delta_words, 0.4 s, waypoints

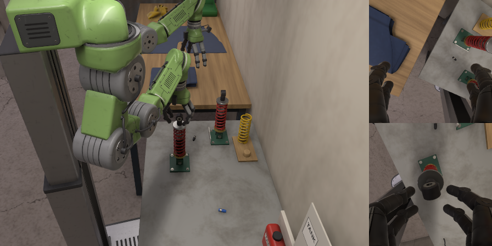R -19 768 979, 0 100 0, 96 0 -27, 50, tips 18 -32 147, 18 34 146, -18 30 146, -18 -30 146. L 46 679 1330, 0 100 0, 47 0 -88, 126, tips 18 74 147, 18 -74 147, -18 -74 147, -18 74 147. Base. Camera 1038, 1 63 78, 100 -1 0

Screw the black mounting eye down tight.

R up 30 away 5 tipaway 0 open 19t500490500i500509500m500514500r500487500 L right 0 tipaway 0 B500499500
